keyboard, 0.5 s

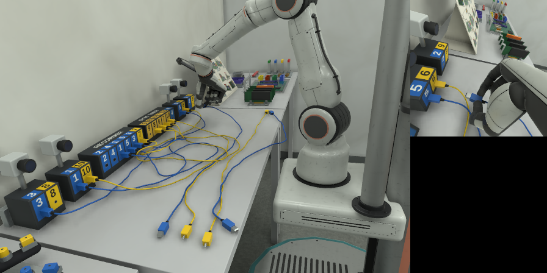R -37 365 1315, -28 95 14, 57 6 82, 1, tips 25 51 154, 25 83 157, 9 64 89, -14 61 79, -31 59 72. Base. Camera 429, -3 36 93, 100 8 0

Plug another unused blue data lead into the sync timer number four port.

> a83 f21 s47 q15 l1 x1 thumb 0 1 0 index 0 -1 -1
